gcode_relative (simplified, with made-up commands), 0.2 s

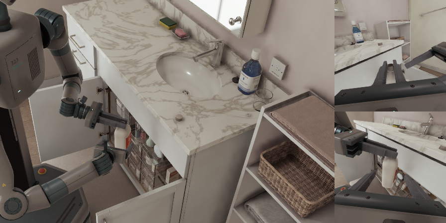R 462 102 681, -15 89 -44, 99 17 0, 105. L 451 175 733, 96 22 -18, 23 -97 0, 22. Camera 1013 -1008 1950, -22 72 -65, 93 36 8

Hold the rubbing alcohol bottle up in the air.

T1 G91 G1 X0.4 Y-0.1 Z17.8
T2 G91 G1 X0.4 Y-0.2 Z18.1 A0.0 B0.0 C0.0 S14.0
